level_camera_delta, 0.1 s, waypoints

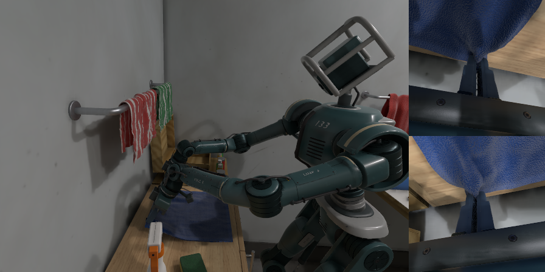R -169 535 939, -49 87 -1, 0 -1 -100, 4. L -172 534 708, -49 87 -1, 0 -1 -100, 4. Base. Camera 585, 1 30 95, 100 -3 0

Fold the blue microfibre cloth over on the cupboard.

R517473499500500502496 L516473500500500503501 B500500500
